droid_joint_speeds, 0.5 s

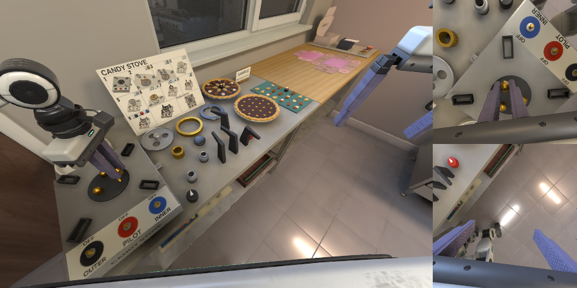R joints 123 73 -93 110 -70 114 -120, 360 -370 282, 0 0 -100, -34 -94 0, 128. L joints 118 61 -116 120 101 -82 143, 383 268 127, -1 0 -100, -100 5 1, 18. Torso joints 389. Base. Camera 147 -5 494, 65 -5 -76, -7 -100 0

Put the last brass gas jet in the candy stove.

[0.00, 0.00, 0.00, 0.00, 0.00, 0.00, 0.00, 0.00, -0.02, 0.10, -0.04, 0.01, -0.07, 0.02, 0.21, 1.00, 0.001, 0.000, 0.000, 0.000]
